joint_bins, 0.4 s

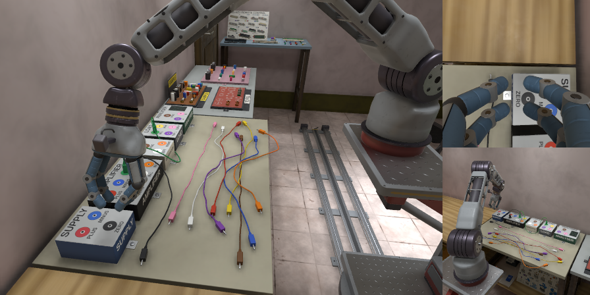R joints -23 51 73 25 44 4, 910 361 145, 9 36 -93, 99 2 11, 17, tips 18 -17 147, 18 17 147, -18 16 147, -18 -16 147. Torso joints 467. Base. Camera 659 776 514, 9 -86 -49, -99 -11 2

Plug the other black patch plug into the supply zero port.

141 122 167 239 111 35 32 128 128 128 128 128 128 128 128 128 128 128 128 128 128 128 128
